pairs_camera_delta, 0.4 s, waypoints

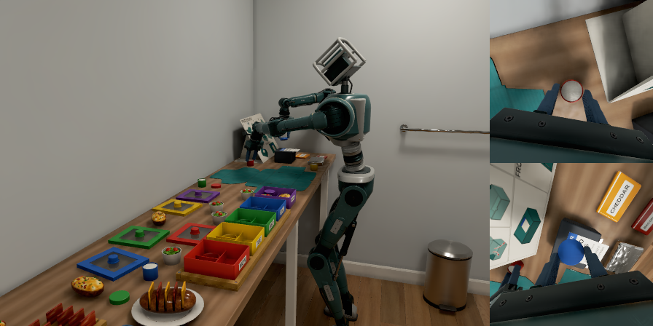R 245 -166 2511, 0 98 22, 97 -5 23, 47. L 35 -25 2404, -21 86 46, 75 -16 64, 45. Base. Camera 553, -1 -97 -23

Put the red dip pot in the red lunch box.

R: position x=-1 y=+0 z=+0 grip=-9 | L: position x=+0 y=+0 z=+0 rotation rx=-0.1 ry=+0.6 rz=+0.2 grip=-6 | base forward=+0 left=+0 turn_left=+0.0
